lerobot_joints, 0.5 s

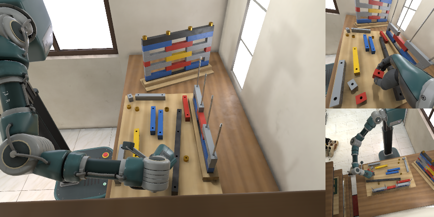R joints 14 57 -10 69 101 -84 -56, 437 -396 93, -29 27 -92, 68 73 0, 17, tips 16 31 124, 23 63 125, 6 62 125, -10 40 62, -21 40 55. Torso joints 770. Base. Camera 417 -797 743, 11 71 -70, 99 -17 -2
{"j1.pos": 14.0, "j2.pos": 56.7, "j3.pos": -9.9, "j4.pos": 69.0, "j5.pos": 100.6, "j6.pos": -83.9, "j7.pos": -55.8, "grip.pos": 18, "thumb_x.pos": 15.7, "thumb_y.pos": 30.9, "thumb_z.pos": 124.0, "index_x.pos": 23.5, "index_y.pos": 63.4, "index_z.pos": 125.3, "middle_x.pos": 6.3, "middle_y.pos": 62.4, "middle_z.pos": 125.5, "ring_x.pos": -9.6, "ring_y.pos": 40.3, "ring_z.pos": 61.6, "little_x.pos": -20.8, "little_y.pos": 39.6, "little_z.pos": 55.4, "t1.pos": 769.6, "forward.pos": 0.0, "left.pos": 0.0, "turn_left.pos": 0.0}

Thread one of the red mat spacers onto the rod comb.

{"j1.pos": 16.0, "j2.pos": 56.4, "j3.pos": -11.4, "j4.pos": 88.5, "j5.pos": 93.7, "j6.pos": -71.2, "j7.pos": -22.8, "grip.pos": 2, "thumb_x.pos": 16.3, "thumb_y.pos": 46.7, "thumb_z.pos": 118.9, "index_x.pos": 22.4, "index_y.pos": 55.3, "index_z.pos": 123.2, "middle_x.pos": 6.0, "middle_y.pos": 53.6, "middle_z.pos": 121.5, "ring_x.pos": -9.5, "ring_y.pos": 41.3, "ring_z.pos": 57.0, "little_x.pos": -20.8, "little_y.pos": 40.1, "little_z.pos": 52.1, "t1.pos": 769.7, "forward.pos": 0.1, "left.pos": 0.1, "turn_left.pos": 0.0}
